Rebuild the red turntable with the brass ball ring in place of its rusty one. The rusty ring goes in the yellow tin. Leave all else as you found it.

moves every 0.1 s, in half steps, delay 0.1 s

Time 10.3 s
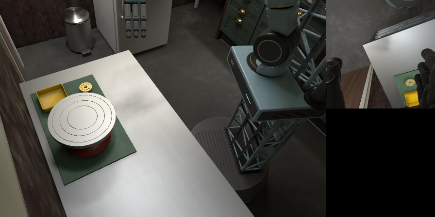C552 R482662490500600500515500401152t500408676i530590678m500590678r470590678e578530474

hold
R498502494501502502500t500503500i500497500m500497500r500497500
R494506487502504506500t500507500i500493500m500493500r500493500
R486510473503508512500t500510500i500490500m500490500r500490500
R477516458505514517500t500511500i500489500m500489500r500489500
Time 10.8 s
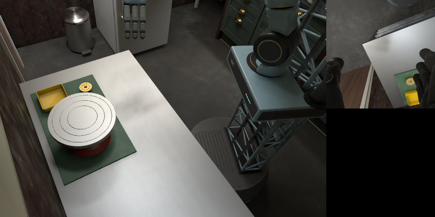C552 R481663488498600501512501401149t500412677i530585679m500585679r470585679e578529474

R471522443505518522500t500509499i500490499m500490499r500490499
R466524432503522527500t500508499i500489499m500489499r500489499
R469522428500524530500t500506499i500489499m500489499r500489499
R474516426496524530500t500506500i500489500m500489500r500489500
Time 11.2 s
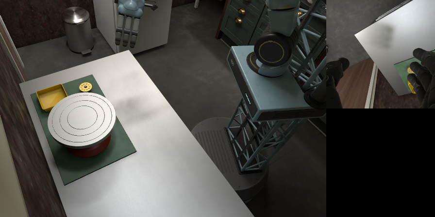C552 R474667476482598505497505400124t500423676i530571678m500571678r470571678e578528468

R479512426491524530500t500507500i500489500m500489500r500489500
R482508427486524528500t500508500i500489500m500489500r500489500
R486502428483524527500t500509500i500489500m500489500r500489500
R489498429481524526500t500510499i500488500m500488500r500488500
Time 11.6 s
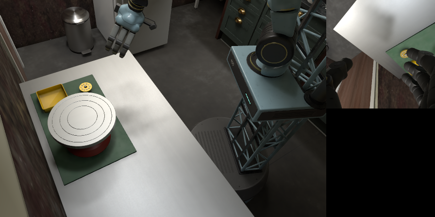C552 R469670461463593504479495402104t500430676i530558678m500558678r470558678e579526460

R490496428478524525500t500510500i500488501m500488501r500488501
R492492427477522523500t500510500i500488500m500488500r500488500
R493486424475520522500t500510500i500488500m500488500r500488500
R496482421472520521500t500511500i500489500m500489500r500489500
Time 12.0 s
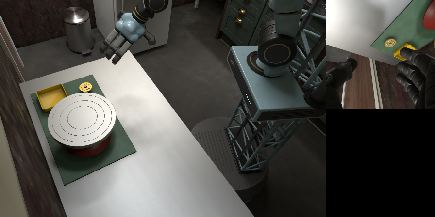C552 R467668445447585498465476410080t500441676i530544678m500544678r470544678e582525453

R498478420472520521500t500510500i500495500m500495500r500495500
R497476414472518521500t500511500i500496500m500496500r500496500
R500474409472518521500t500511500
R501470408471518519500t500512500
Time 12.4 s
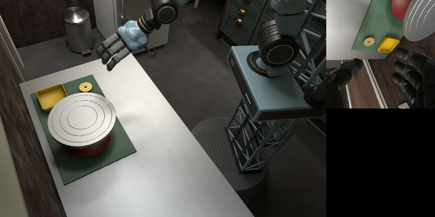C552 R466663428434575490457452423061t500452676i530537678m500537678r470537678e586523446

R506466404471516519500t500505499i500496499m500496499r500496499
R509464400472514521500t500501500i500499500m500499500r500499500
R514468398472516521500t500502500
R520470395475516522500t500504500i500499500m500499500r500499500
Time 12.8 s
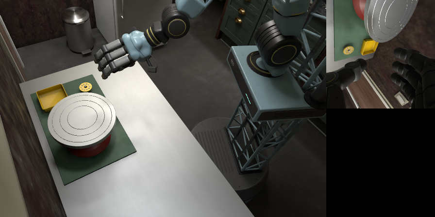C552 R467656407423562485457432441052t500459676i530534678m500534678r470534678e589523440

R528476394476518521500t500512498i500495499m500495499r500495499
R533482396478520520500t500502500i500501500m500501500r500501500
R541492399480522520500
R549504407482526519500
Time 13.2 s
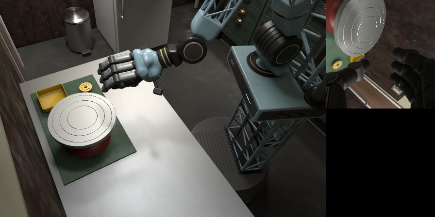C552 R473650386412547488461417459044t500466675i530533677m500533677r470533677e590523432

R555518415486530517500
R557532425488532518500e438538413
R554542439493532518500
R547550453495532519500
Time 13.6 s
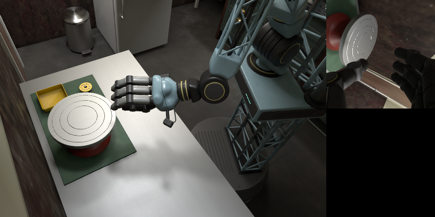C552 R484654369406535504466409476049t500463676i530535678m500535678r470535678e581528418

R543554464495530519500
R535556470496526521500
R527556477495524524500
R522556480497520528500
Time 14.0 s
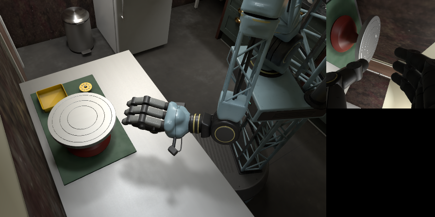C552 R493665363405521522475404485049t500463676i530535678m500535678r470535678e568541395

R520556480498516529500e467594390
R518556481496510530500e493596383
R517558484495508533500e518600376
R513556485495504533500e524604385
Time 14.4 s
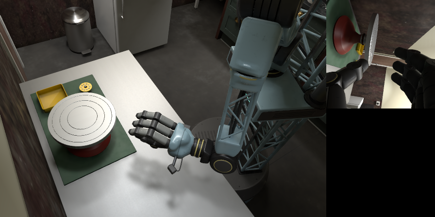C552 R497675359405501532495401490049t500463676i530535678m500535678r470535678e562561372

R511552486496502532500e519600404
R507542491496500526500e520584426
R504528494496500517500e523556448
R503514497500500509500e519532468
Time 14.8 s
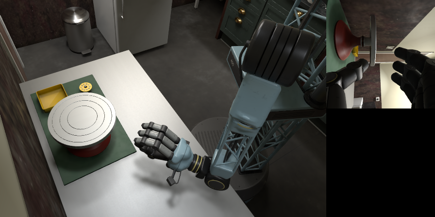C552 R499685356407482533516402493049t500463676i530535678m500535678r470535678e567581351

R502506499500500504500
hold
hold
hold
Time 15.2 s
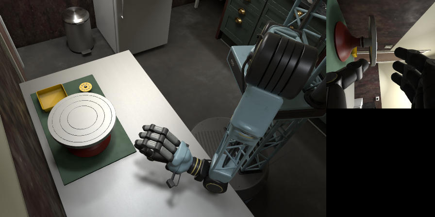C552 R500686356408479533520402493049t500463676i530535678m500535678r470535678e569585347

R478498518t500503500i500497500m500497500r500497500e515498495
R452498536t500505500i500495500m500495500r500495500e512498497
R443496544
R442498547t500504500i500496500m500496500r500496500
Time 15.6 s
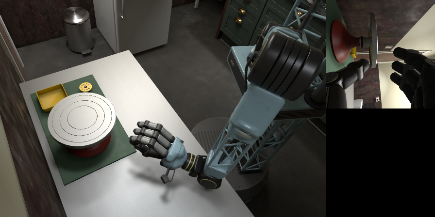C552 R493686360408479533520402493044t500465676i530532678m500532678r470532678e571585347

R444498546i500499500m500499500r500499500
R443498544t500510498i500495499m500495499r500495499
R439498544501500502500t500501500i500498500m500498500r500498500
R436500543t500506499i500497500m500497500r500497500
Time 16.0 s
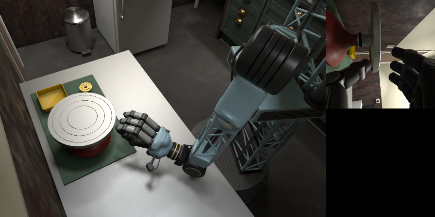C552 R481685370408479533520402493034t500471675i530529677m500529677r470529677e564585350

R434500544501500502500t500497501i500500501m500500501r500500501
R434500544501500502500
R436500543
R441500539501498502500
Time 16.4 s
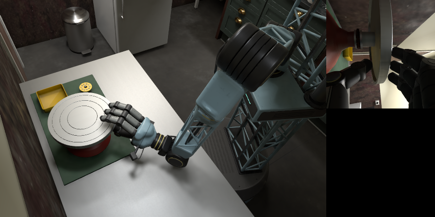C552 R467685379409477533522403492034t500471675i530528678m500528678r470528678e556588354

R452498530
R463496520
R471494515500500500500
R477494512
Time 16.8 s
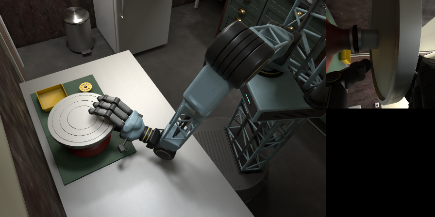C552 R457685385409476533522403492035t500470676i530528678m500528678r470528678e550589357

R484498509
hold
hold
hold
R501500497t500503500i500496500m500496500r500496500
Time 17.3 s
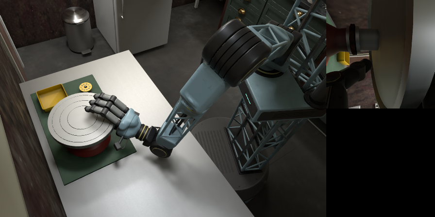C552 R455684386409476533522403492035t500470676i530528678m500528678r470528678e549589359

R502502495t500505500i500494500m500494500r500495500
Rr500494500
Rt500505500i500494500m500494500r500494500
Rt500505500i500494500m500494500r500494500
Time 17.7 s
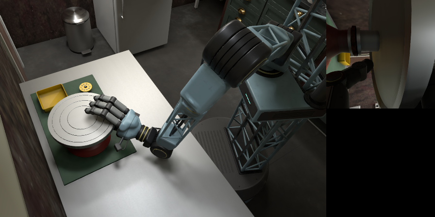C552 R455685385409476533522403492026t500474676i530523678m500523678r470523678e549589358

Ri500494500m500494500r500494500
Rt500504500i500494500m500494500r500494500
Rt500504500i500494500m500494500r500494500
Rt500504500i500494500m500494500r500494500
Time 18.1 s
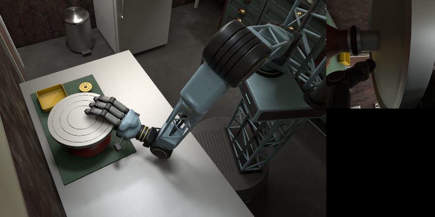C552 R455685385409476533522403492015t500478676i530516678m500516678r470516678e549589358

Rt500504501i500494500m500494500r500494500
Rt500504501i500494500m500494500r500494500
Rt500505500i500494499m500494499r500494499
Rt500502499i500498499m500498499r500498499
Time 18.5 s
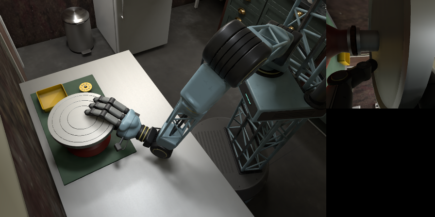C552 R455684385409476533522403492006t500482677i530511679m500511679r470511679e549589358

Rt500510495i500495497m500495497r500495497
Rt500518491i500491495m500490495r500490495
Rt500523488i500487494m500487494r500487494
Rt500522489
hold
R500500500493498503500
R501498502485496506500
